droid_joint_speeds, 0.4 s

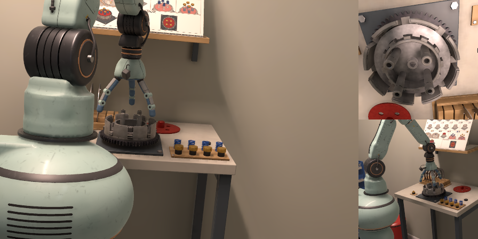R joints 21 18 124 3 33 -76, 365 -147 113, 0 -1 -100, 61 79 0, 142, tips 0 -88 143, 75 43 144, -75 44 144. Torso joints 311. Base. Camera -1040 -140 431, 97 -11 -24, -9 -99 9

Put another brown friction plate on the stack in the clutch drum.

[-0.95, -0.15, -0.02, -1.21, 0.41, 1.55, 0.00, 0.000, 0.000, 0.000, 0.000, 0.000, 0.000, 0.000, 0.000, 0.000, 0.000, 0.000, 0.000, 0.000]
